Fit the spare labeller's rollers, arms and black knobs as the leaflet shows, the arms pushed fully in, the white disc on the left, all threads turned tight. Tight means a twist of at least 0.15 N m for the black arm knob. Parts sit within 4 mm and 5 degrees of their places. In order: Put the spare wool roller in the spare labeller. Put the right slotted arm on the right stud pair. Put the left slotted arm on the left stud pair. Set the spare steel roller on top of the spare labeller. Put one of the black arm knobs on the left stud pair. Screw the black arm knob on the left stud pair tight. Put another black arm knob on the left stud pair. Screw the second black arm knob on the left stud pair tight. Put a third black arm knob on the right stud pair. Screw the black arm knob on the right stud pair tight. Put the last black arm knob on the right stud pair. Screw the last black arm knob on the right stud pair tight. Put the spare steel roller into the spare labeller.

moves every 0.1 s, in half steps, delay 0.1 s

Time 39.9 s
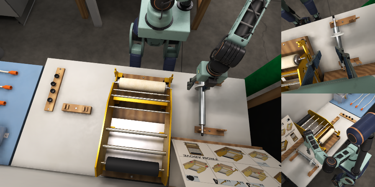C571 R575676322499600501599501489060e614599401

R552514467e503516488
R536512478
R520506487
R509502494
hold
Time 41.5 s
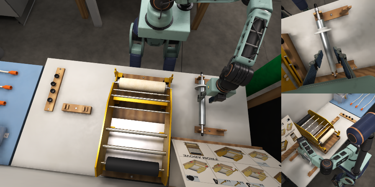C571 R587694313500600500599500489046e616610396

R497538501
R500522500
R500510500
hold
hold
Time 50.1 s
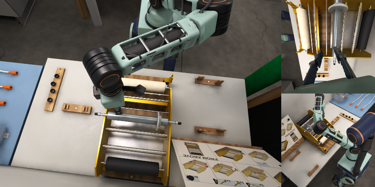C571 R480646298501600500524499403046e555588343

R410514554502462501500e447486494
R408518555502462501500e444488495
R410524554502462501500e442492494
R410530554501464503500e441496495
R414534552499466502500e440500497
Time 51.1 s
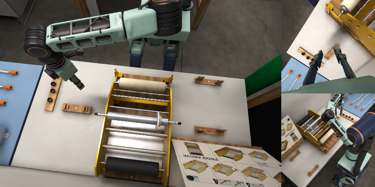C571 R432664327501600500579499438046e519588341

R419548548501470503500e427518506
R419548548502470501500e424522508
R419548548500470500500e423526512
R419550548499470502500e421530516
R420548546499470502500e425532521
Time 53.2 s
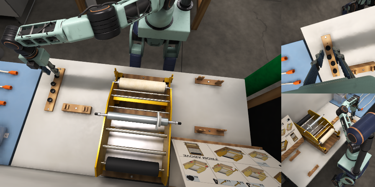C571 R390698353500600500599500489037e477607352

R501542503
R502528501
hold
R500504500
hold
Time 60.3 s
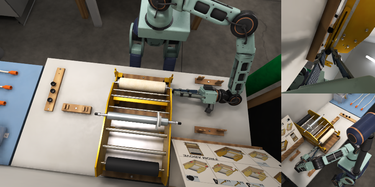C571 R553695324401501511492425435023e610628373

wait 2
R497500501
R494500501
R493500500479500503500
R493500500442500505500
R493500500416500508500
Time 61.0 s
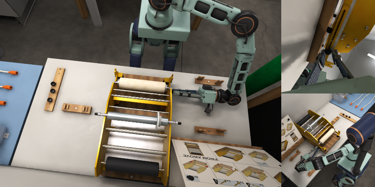C571 R553696324401501510494413451023e611629375

R493498500409500508500
R494498501406502509500
R496498502408500510500
R496498502409500508500
R495498504407500507500
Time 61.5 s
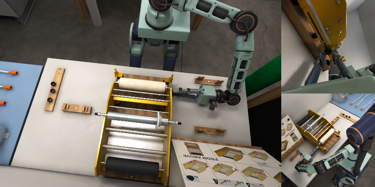C571 R552695323401500511503406535023e615636382

R494498506409500508500
R494500506406500509500
R494502506409500508500
R494502506409500508500
R492504505407500507500
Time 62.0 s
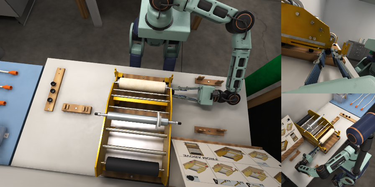C571 R551695324401500510510467594023e617645389

R493504503407500507500
R493504503407500507500
R492502502409500508500
R492502502407500507500
R493500503409500508500
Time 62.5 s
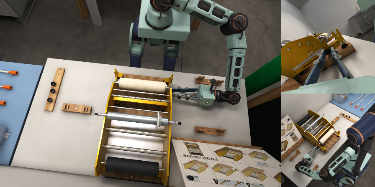C571 R551695324401500511509552585023e617655395

R493500503409500508500
R493500503407502507500
R492500502409502508500
R493500503409502508500
R493500503406500509500
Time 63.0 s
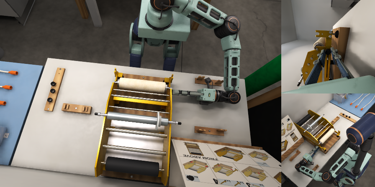C571 R551696324401500511502599515023e614665400

R493500503429500507500
R493500503466500502500
hold
hold
R499500502
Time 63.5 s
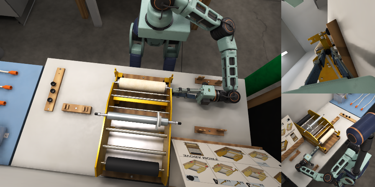C571 R551696324401500511498598482023e613669401

R504500500
R506500502
hold
hold
R500500500500500500500
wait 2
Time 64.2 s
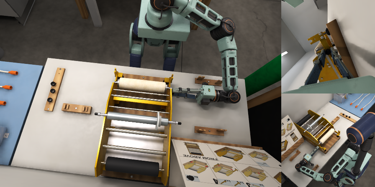C571 R551696324401500511498598482023e613669401

hold
R502500501548502495510e520434477
R504500500596502491506
R504500500613500487500
R500500500615500488500
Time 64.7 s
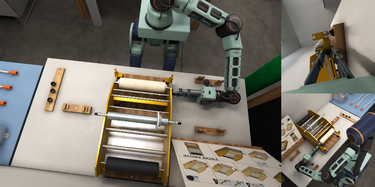C571 R552696324401500512502598518034e616659397

R500500500616500489500
R498502499617500488500
R498500499617500488500e494446465
R497500501615500488500
R497500501618500490500e488458466
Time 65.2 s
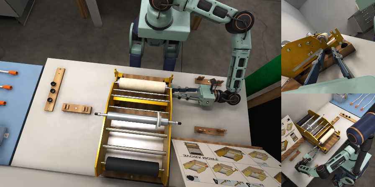C571 R552696324401500511511516598029e616639385

R498500499616500489500
R500500500616500489500
R498500499616500489500e483468468
R497502501616500489500
R499502502616500489500
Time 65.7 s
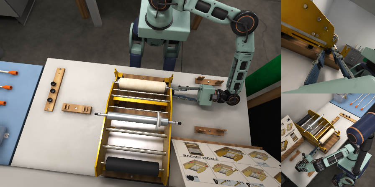C571 R551696324401500510506418557029e611629374

R497500501615500488500e476474460
R497500501616500489500
R500500500616500489500
R498502499611500491500
R498500499571500493500
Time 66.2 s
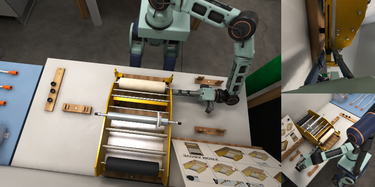C571 R551696324401501511494412453029e602622363

R499500502527500498500
hold
hold
R500500500450500504488
R500500500400500507500
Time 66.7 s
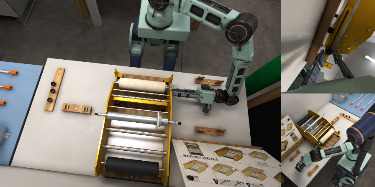C571 R551696324401500510493425434029e601622362

R502500501384500511500
R502502501384502511500
R502502501382502510500e531528544
R502502501382500510500
R503502502384498511490
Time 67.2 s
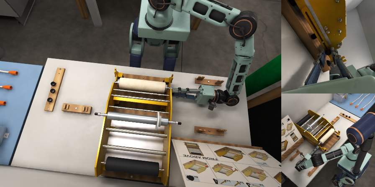C571 R551695324401500511505409541023e610628373

R503502502381498511500e527536546
R503502502382498510500
R502502501384498511500e521542549
R502502501384498511500
R503502502382498510500
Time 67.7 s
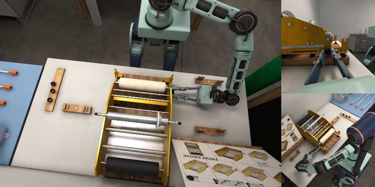C571 R550695324401500511511487598023e615637382

R503502502382498510500e512552544
R503502502384500511500
R504502500381500511500e501562539
R504502500381500511500
R504502500381500511500
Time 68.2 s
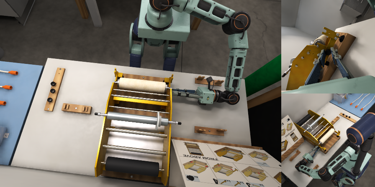C571 R550695324401500511505589544023e617654395

R504502500392500509500e496534521
R504500500433498504500
R504500500486498500510
R504500500545500493506
R503500499595500490500
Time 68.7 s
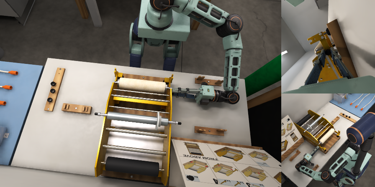C571 R550696324401499511498599485024e616659397

R498502499615500488500
R497502501616500489500e500446467
R500500500619500489500
R500500500618500490500
R500500500616500489500e491456463
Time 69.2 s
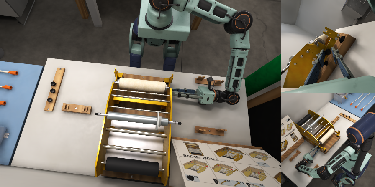C571 R551696324401500511508564576029e617644388

R500500500616500489500
R499500502615500488500
R498500499617502488500
R500500500618500490500e476464456
R500502500616500489500
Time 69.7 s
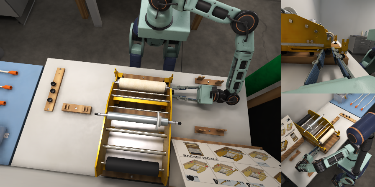C571 R551696324401501511509450586029e611629375

R499500502618500490500e474472462
R498500499616500489500
R500500500616500489500e473480464
R500502500619500489500
R500500500616500489500
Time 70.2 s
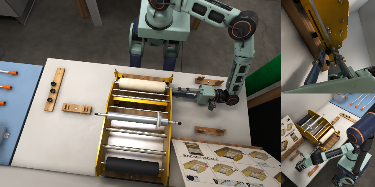C571 R551696324401500510500400503029e605624366

R498500499608500491500
R498500499566500493500
R500500500524502496500
hold
R499502502499500502500
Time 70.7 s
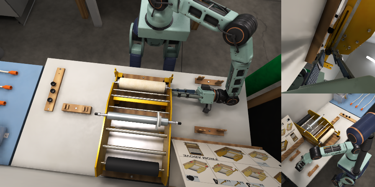C571 R551695324401501511492425434029e598620358

R499502502492500502488
R500500500451500506500e519510519
R500500500406500509500
R501502503385500509500
R501502503382500510500e535520542
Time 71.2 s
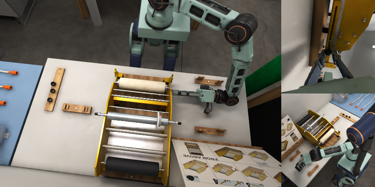C571 R551695323401500511497403476023e603623364

R502502504381500511491
R502502504381500511500
R502504504382500510500e531528548
R501504503382500510500
R501504503382498510500
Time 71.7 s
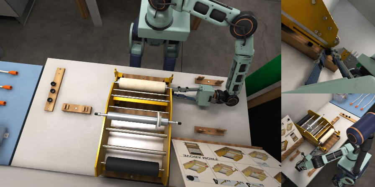C571 R550695323401499511508428569022e610629373

R502504501380498508500
R502504501380498508500
R502504501382498510500e520546554
R502504501379498510500
R502504501378498512500
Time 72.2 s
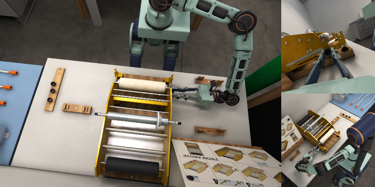C571 R550695324401500512511541591022e616641386

R503504499381498511500e507558540
R503502499384498511500
R503502499382498510500e500560540
R503502499389498509500
R503502499432498506500
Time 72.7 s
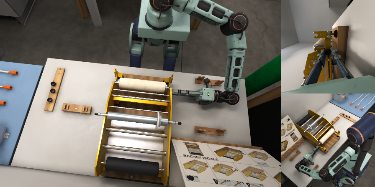C571 R550695324401500512501599513022e617654394

R503500499483498501510
R503500499545498493507e505474492
R503500499595500490500
R500500500616500489500e503444469
R498502499617500488500
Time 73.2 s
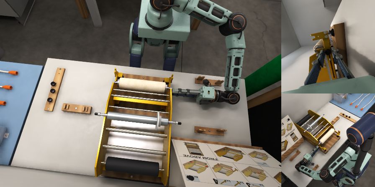C571 R551696324401500511503596529030e617650392

R500500500617500488500e497444467
R500500500616500489500
R499500502618500490500
R498500499616500489500e486452460
R498500499616500489500
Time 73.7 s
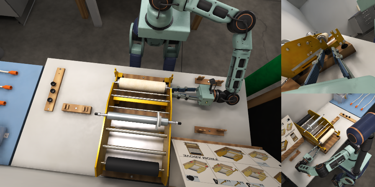C571 R551696324401500511511514598030e615636382

R500500500616500489500
R500500500616500489500e478466457
R500500500616500489500
R500500500616500489500e476476460
R500502500616502489500
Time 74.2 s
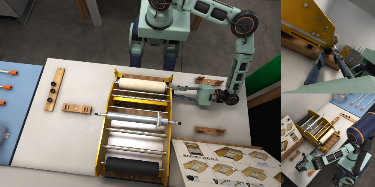C571 R551696324401500510507424564030e609627372

R499500502618500490500
R498500499616500489500
R500500500616500489500e470488462
R500502500609500489500
R499500502568500494500
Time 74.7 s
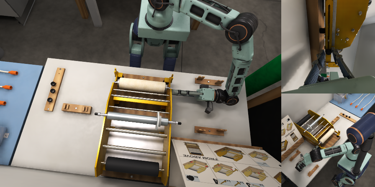C571 R551696324401500510495413451030e600621360

hold
R500500500503502499500
hold
hold
hold
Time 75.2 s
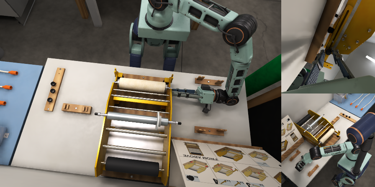C571 R551696324401501511492425435030e598621358

hold
R500500500449500505488
R500500500401500510500e532514535
R502500501385500512500
R502502501384500511500
R502502501384500511500e531518541
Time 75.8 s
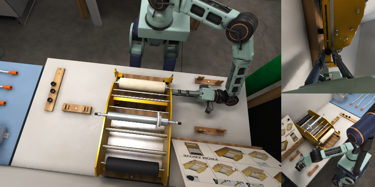C571 R550695324401500511500400499023e605624366

R502502501384498511500
R502502501381498511491e532530547
R502502501385500509500
R502502501382498510500
R502502501381498511500
